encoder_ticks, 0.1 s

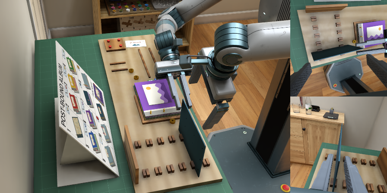R joints 47 19 -60 105 -105 44 -23, 554 178 152, 8 92 -37, 100 -8 0, 26. L joints -43 130 37 97 -42 67 -162, 585 327 303, -3 -36 -93, -8 -93 36, 128. Torso joints 753. Base. Camera 959 926 924, -25 -71 -66, -95 31 3
2586,2267,1361,3241,854,2550,1781,26,1555,3528,2472,3150,1566,2810,204,128,753,0,0,2048

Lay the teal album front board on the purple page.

2587,2266,1361,3239,854,2551,1781,0,1555,3528,2472,3150,1566,2810,204,128,753,0,0,2048
